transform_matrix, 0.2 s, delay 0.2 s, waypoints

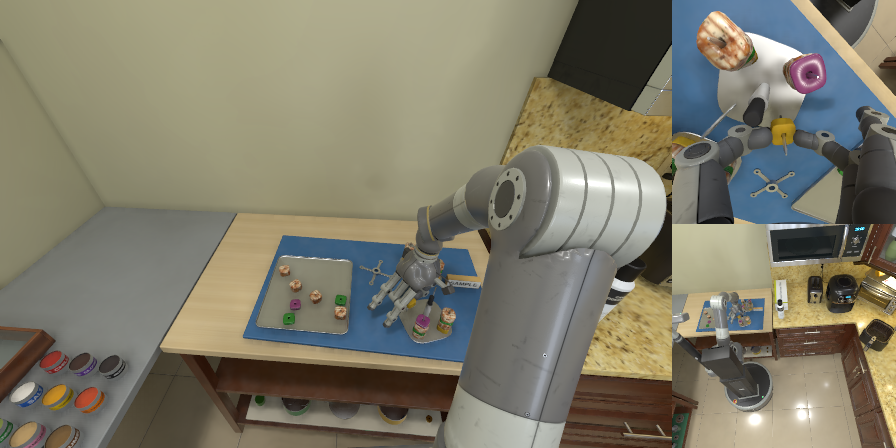R 516 -76 70, -4 8 -100, -45 89 9, 24, tips 0 -26 157, 30 101 173, 0 21 159, -30 111 168. Base. Head -2 39. Camera 26 153 753, 78 -3 -63, -4 -100 0
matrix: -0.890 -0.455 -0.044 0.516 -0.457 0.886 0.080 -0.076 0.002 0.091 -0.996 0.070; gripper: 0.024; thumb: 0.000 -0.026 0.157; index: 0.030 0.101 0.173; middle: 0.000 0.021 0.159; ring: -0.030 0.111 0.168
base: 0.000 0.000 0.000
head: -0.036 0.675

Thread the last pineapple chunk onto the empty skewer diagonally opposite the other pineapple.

matrix: -0.889 -0.456 -0.039 0.517 -0.457 0.886 0.078 -0.076 -0.001 0.087 -0.996 0.030; gripper: 0.010; thumb: 0.000 -0.025 0.157; index: 0.030 0.102 0.173; middle: 0.000 0.018 0.158; ring: -0.030 0.113 0.167
base: 0.001 0.000 0.001
